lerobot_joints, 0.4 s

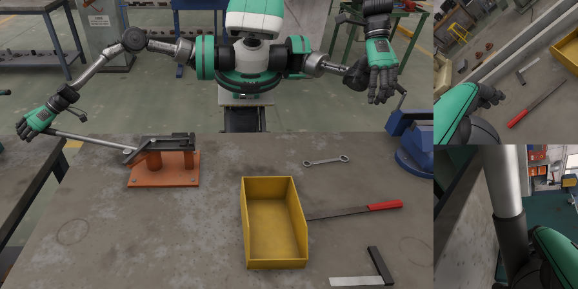R joints -8 117 -34 61 -113 4 -150, 419 -870 53, -6 -70 -71, 97 -22 14, 24, tips 14 26 124, 21 65 125, 4 64 125, -12 65 122, -28 67 109. L joints 104 39 -34 86 57 -115 26, 564 267 327, 1 0 -100, -100 -1 -1, 96, tips 15 12 123, 21 -106 124, 4 -106 125, -13 -107 122, -28 -104 102. Torso joints 162. Camera 1270 -164 707, -77 1 -64, 1 100 0
{"right_j1.pos": -8.1, "right_j2.pos": 116.7, "right_j3.pos": -34.2, "right_j4.pos": 61.4, "right_j5.pos": -113.0, "right_j6.pos": 4.2, "right_j7.pos": -150.3, "right_grip.pos": 25, "right_thumb_x.pos": 14.2, "right_thumb_y.pos": 25.6, "right_thumb_z.pos": 124.4, "right_index_x.pos": 21.2, "right_index_y.pos": 64.6, "right_index_z.pos": 125.4, "right_middle_x.pos": 4.2, "right_middle_y.pos": 64.4, "right_middle_z.pos": 125.4, "right_ring_x.pos": -12.4, "right_ring_y.pos": 65.0, "right_ring_z.pos": 121.7, "right_little_x.pos": -28.0, "right_little_y.pos": 67.2, "right_little_z.pos": 109.2, "left_j1.pos": 104.3, "left_j2.pos": 38.5, "left_j3.pos": -34.3, "left_j4.pos": 85.8, "left_j5.pos": 56.8, "left_j6.pos": -115.2, "left_j7.pos": 26.1, "left_grip.pos": 100, "left_thumb_x.pos": 15.1, "left_thumb_y.pos": 12.0, "left_thumb_z.pos": 123.1, "left_index_x.pos": 21.1, "left_index_y.pos": -105.7, "left_index_z.pos": 124.2, "left_middle_x.pos": 4.0, "left_middle_y.pos": -106.2, "left_middle_z.pos": 125.3, "left_ring_x.pos": -12.5, "left_ring_y.pos": -106.9, "left_ring_z.pos": 121.5, "left_little_x.pos": -28.1, "left_little_y.pos": -104.4, "left_little_z.pos": 102.2, "t1.pos": 161.5}

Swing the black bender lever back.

{"right_j1.pos": -17.8, "right_j2.pos": 120.0, "right_j3.pos": -29.6, "right_j4.pos": 59.0, "right_j5.pos": -107.0, "right_j6.pos": 5.6, "right_j7.pos": -150.0, "right_grip.pos": 10, "right_thumb_x.pos": 17.1, "right_thumb_y.pos": 53.6, "right_thumb_z.pos": 117.4, "right_index_x.pos": 21.2, "right_index_y.pos": 64.8, "right_index_z.pos": 125.4, "right_middle_x.pos": 4.2, "right_middle_y.pos": 64.5, "right_middle_z.pos": 125.3, "right_ring_x.pos": -12.4, "right_ring_y.pos": 65.0, "right_ring_z.pos": 121.7, "right_little_x.pos": -27.9, "right_little_y.pos": 67.3, "right_little_z.pos": 109.2, "left_j1.pos": 104.3, "left_j2.pos": 38.5, "left_j3.pos": -34.3, "left_j4.pos": 85.8, "left_j5.pos": 56.8, "left_j6.pos": -115.2, "left_j7.pos": 26.1, "left_grip.pos": 100, "left_thumb_x.pos": 15.1, "left_thumb_y.pos": 12.0, "left_thumb_z.pos": 123.1, "left_index_x.pos": 21.1, "left_index_y.pos": -105.7, "left_index_z.pos": 124.2, "left_middle_x.pos": 4.0, "left_middle_y.pos": -106.2, "left_middle_z.pos": 125.3, "left_ring_x.pos": -12.5, "left_ring_y.pos": -106.9, "left_ring_z.pos": 121.5, "left_little_x.pos": -28.1, "left_little_y.pos": -104.4, "left_little_z.pos": 102.2, "t1.pos": 161.2}
